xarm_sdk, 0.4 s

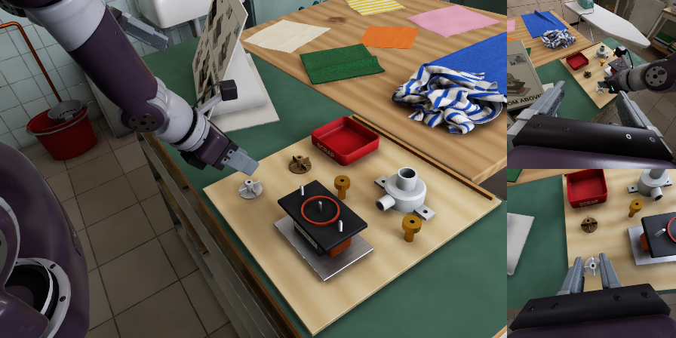R 440 -53 968, 59 -8 -80, -13 -99 0, 30. L 389 103 1147, 54 -64 -56, -80 -60 -8, 94. Base. Camera 166 -499 1393, 42 64 -65, 76 -63 -14
right.set_servo_cartesian([440.0, -52.6, 968.1, -180.0, -36.4, -7.6])
right.set_gripper_position(271)
left.set_servo_cartesian([388.6, 103.2, 1147.3, -171.4, -55.8, -60.2])
left.set_gripper_position(850)
base.move(0.0, 0.0, 0.0)

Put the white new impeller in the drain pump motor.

right.set_servo_cartesian([433.9, -51.0, 958.0, -180.0, -36.4, -6.5])
left.set_servo_cartesian([389.1, 103.4, 1147.1, -171.3, -55.7, -60.3])
base.move(0.1, 0.0, 0.0)
